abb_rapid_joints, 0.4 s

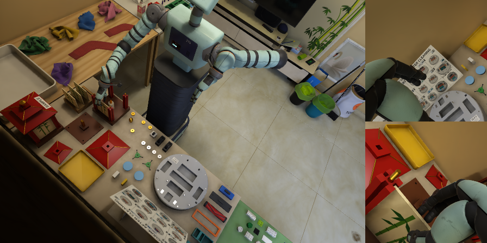R joints 30 24 -22 90 47 -87 47, 540 -184 164, -3 0 -100, 99 14 -2, 23, tips 13 22 104, 19 58 105, 4 57 104. L joints 11 127 19 123 131 -75 68, 365 294 555, 1 0 -100, -100 -1 -1, 81, tips 13 10 103, 18 -89 104, 3 -90 105. Torso joints 355. Base. Camera 993 457 1320, -51 -15 -85, -59 78 22
T_ROB_R: MoveAbsJ [30.5,24.5,-21.8,90.4,46.7,-86.8,47.3], vmax, fine, tool0;
T_ROB_R: g_MoveTo 22.9;
T_ROB_R: Set_thumb [13.3,22.0,104.4];
T_ROB_R: Set_index [19.2,57.9,105.4];
T_ROB_R: Set_middle [4.2,57.0,104.5];
T_ROB_L: MoveAbsJ [11.4,126.9,19.1,123.0,130.8,-74.6,67.6], vmax, fine, tool0;
T_ROB_L: g_MoveTo 80.6;
T_ROB_L: Set_thumb [12.7,10.4,103.3];
T_ROB_L: Set_index [17.8,-89.0,104.3];
T_ROB_L: Set_middle [3.5,-89.5,105.2];
Set_torso [354.7];
Set_base [0.0,0.0,0.0];

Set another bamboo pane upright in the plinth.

T_ROB_R: MoveAbsJ [30.9,24.5,-21.4,91.4,47.6,-88.6,48.0], vmax, fine, tool0;
T_ROB_R: g_MoveTo 27.4;
T_ROB_R: Set_thumb [13.3,19.2,104.4];
T_ROB_R: Set_index [19.5,59.7,105.4];
T_ROB_R: Set_middle [5.6,59.8,104.9];
